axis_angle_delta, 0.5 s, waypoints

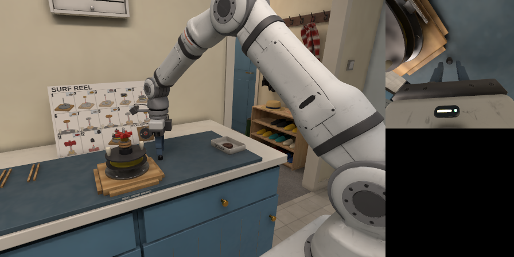R 655 108 54, 0 0 -100, 82 -57 0, 32. Camera -42 404 381, 80 -50 -31, -53 -85 -1

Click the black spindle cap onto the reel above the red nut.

position: 0.0 0.1 -2.2; rotation: -0.47 0.56 -0.69 0.7
